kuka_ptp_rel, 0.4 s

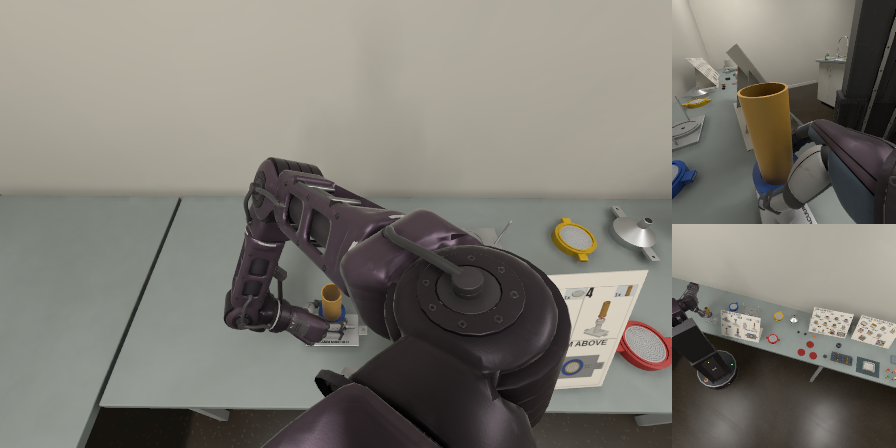R joints 69 21 -142 82 -77 79 82, 268 -261 969, -6 -71 -71, -100 8 0, 53, tips 13 4 105, 20 70 105, 5 70 105, -8 34 54, -18 33 48. Torso joints 929. Base. Head -52 53. Camera 97 -61 1642, 38 -47 -80, -78 -62 0

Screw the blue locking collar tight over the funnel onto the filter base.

PTP_REL {A1 -0.55, A2 1.77, A3 2.00, A4 -2.98, A5 3.75, A6 0.36, A7 -0.61}
GRIP(38.1)
SET_thumb({thumb_x 0.1, thumb_y 1.3, thumb_z -1.0})
SET_index({index_x -0.1, index_y -2.2, index_z -0.2})
SET_middle({middle_x 0.0, middle_y -1.1, middle_z -0.5})
SET_ring({ring_x 0.0, ring_y 0.0, ring_z -2.4})
SET_little({little_x 0.7, little_y 0.7, little_z -1.9})
